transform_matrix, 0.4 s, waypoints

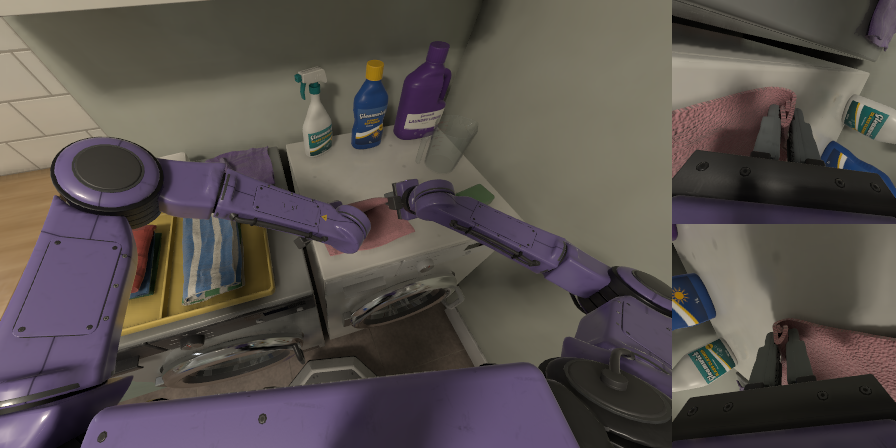R 570 -207 27, 68 16 -72, -70 -16 -69, 13. L 517 -17 27, 68 16 -72, 70 17 70, 14. Base. Head -5 55. Camera 122 -7 560, 57 -5 -82, -9 -100 0
right matrix: 0.225 -0.702 0.676 0.570 -0.974 -0.159 0.160 -0.207 -0.005 -0.694 -0.720 0.027; gripper: 0.013
left matrix: -0.229 0.698 0.678 0.517 0.973 0.167 0.157 -0.017 -0.004 0.696 -0.718 0.027; gripper: 0.014
base: 0.000 0.000 0.000
head: -0.090 0.959

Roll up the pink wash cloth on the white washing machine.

right matrix: 0.225 -0.512 0.829 0.566 -0.974 -0.109 0.198 -0.209 -0.011 -0.852 -0.523 0.028; gripper: 0.011
left matrix: -0.228 0.506 0.832 0.512 0.974 0.119 0.194 -0.017 -0.001 0.854 -0.520 0.028; gripper: 0.011
base: 0.000 0.000 0.001
